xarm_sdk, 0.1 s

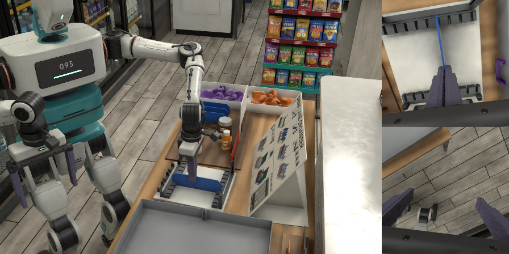R 518 -245 237, 0 0 -100, 0 -100 0, 128. L 544 224 60, 1 1 -100, 56 -83 0, 2. Base. Camera 1419 -470 968, -67 52 -53, 62 78 -1
right.set_servo_cartesian([517.9, -245.0, 237.4, -180.0, 0.0, 0.0])
right.set_gripper_position(850)
left.set_servo_cartesian([544.3, 224.0, 59.9, 180.0, -0.6, 34.2])
left.set_gripper_position(11)
base.move(0.0, 0.0, 0.0)

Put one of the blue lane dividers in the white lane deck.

right.set_servo_cartesian([518.0, -245.1, 237.4, -180.0, 0.0, 0.0])
left.set_gripper_position(85)
base.move(0.0, -0.1, 0.0)
